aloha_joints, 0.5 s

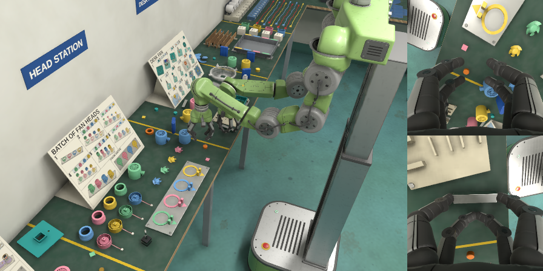R joints -15 -6 43 52 145 108 -8, 484 -89 20, 0 0 -100, -98 21 0, 67, tips 19 -41 147, 18 42 146, -18 6 146, -18 -3 146. L joints -6 1 44 64 126 140 -22, 529 154 144, 0 0 -100, 89 45 0, 36, tips 18 26 146, 18 -26 147, -18 -26 147, -18 26 147. Torso joints 785. Base. Camera 72 1331 1197, 27 -72 -64, -93 -37 3
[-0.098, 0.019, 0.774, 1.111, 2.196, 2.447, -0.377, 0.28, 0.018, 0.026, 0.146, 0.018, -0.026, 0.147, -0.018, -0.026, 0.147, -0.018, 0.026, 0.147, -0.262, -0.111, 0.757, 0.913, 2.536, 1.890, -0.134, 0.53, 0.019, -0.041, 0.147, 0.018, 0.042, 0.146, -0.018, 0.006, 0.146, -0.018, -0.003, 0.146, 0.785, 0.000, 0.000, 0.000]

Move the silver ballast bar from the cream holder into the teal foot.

[-0.099, 0.020, 0.774, 1.110, 2.196, 2.447, -0.376, 0.29, 0.018, 0.026, 0.146, 0.018, -0.026, 0.147, -0.018, -0.026, 0.147, -0.018, 0.026, 0.147, -0.153, -0.136, 0.843, 0.920, 2.489, 1.984, -0.343, 0.41, 0.019, -0.016, 0.142, 0.018, 0.005, 0.137, -0.018, -0.025, 0.126, -0.018, 0.028, 0.126, 0.785, 0.000, 0.000, 0.000]
